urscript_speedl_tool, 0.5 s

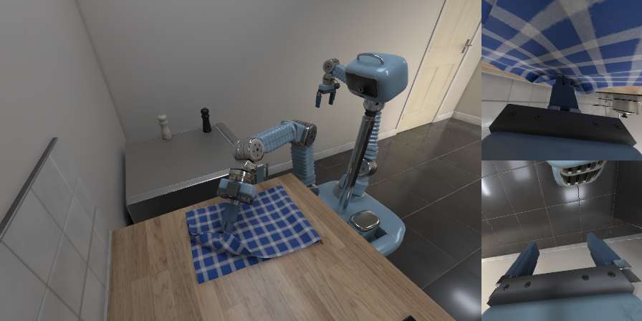R 504 473 1328, 0 100 0, -91 0 -41, 94. L -53 463 383, -28 62 -73, 93 0 -37, 2. Camera 1405, -2 55 83, 100 4 0

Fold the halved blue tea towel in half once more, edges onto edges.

speedl(in_tool([0.000, 0.000, 0.000, 0.00, 0.00, 0.00]), a=5) # right
rq_move(0) # right
speedl(in_tool([-0.103, -0.003, 0.025, 0.00, -0.06, -0.01]), a=5) # left
rq_move(255) # left
